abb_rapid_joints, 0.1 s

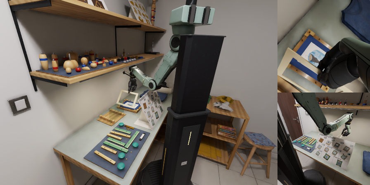R joints -23 25 86 -2 -108 63, 572 249 208, -41 38 -83, 65 -52 -56, 0, tips 19 46 148, 30 63 150, 8 63 150, -13 51 68. Torso joints 820. Base. Camera -735 521 741, 89 -26 -38, -27 -96 3
MoveAbsJ [-23.2,24.7,86.0,-2.0,-107.6,62.6], vmax, fine, tool0;
g_MoveTo 0.0;
Set_thumb [19.3,46.0,148.2];
Set_index [30.5,63.1,149.8];
Set_middle [8.2,63.1,149.5];
Set_ring [-13.5,50.8,67.7];
Set_torso [820.3];
Set_base [0.0,0.0,0.0];

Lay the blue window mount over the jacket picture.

MoveAbsJ [-18.7,28.7,78.7,1.7,-107.1,59.3], vmax, fine, tool0;
Set_thumb [21.3,60.5,143.3];
Set_index [28.9,56.3,147.3];
Set_middle [7.5,56.4,146.3];
